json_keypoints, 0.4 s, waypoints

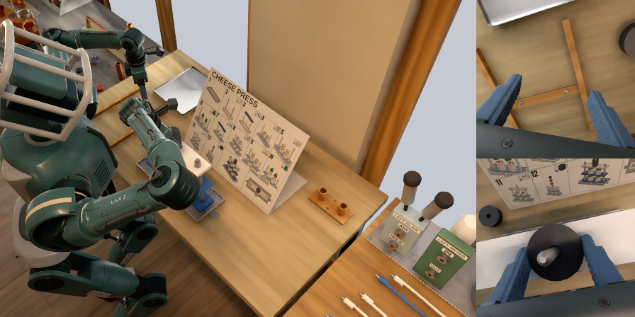R 326 47 226, 38 23 -89, 50 -86 -1, 56. L 270 396 133, 0 0 -100, 0 -100 0, 75. Base. Camera 305 -825 1213, 16 60 -78, 97 -25 0
{"right": {"points": [280.0, 19.9, 333.2, 306.9, 80.5, 226.1, 345.4, 14.4, 225.7]}, "left": {"points": [271.0, 396.4, 253.3, 270.5, 348.7, 133.3, 270.4, 443.8, 133.2]}, "base": [0.0, 0.0, 0.000]}

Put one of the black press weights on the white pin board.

{"right": {"points": [280.1, 20.8, 332.6, 302.0, 88.7, 224.9, 350.0, 6.2, 225.0]}, "left": {"points": [288.8, 364.1, 239.2, 285.2, 316.6, 119.3, 289.3, 411.7, 119.2]}, "base": [0.1, 0.0, 0.000]}
